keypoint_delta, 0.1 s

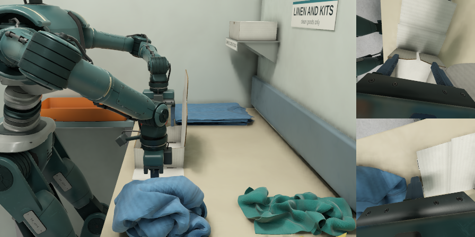R -59 434 813, 1 100 4, -2 -4 100, 0. L -68 374 1205, 0 100 -1, 100 0 0, 85. Base. Camera 455, 0 28 96, 100 0 0

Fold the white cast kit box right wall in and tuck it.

R500513505500501496500500505 L499510501503501501494499499 B500500500
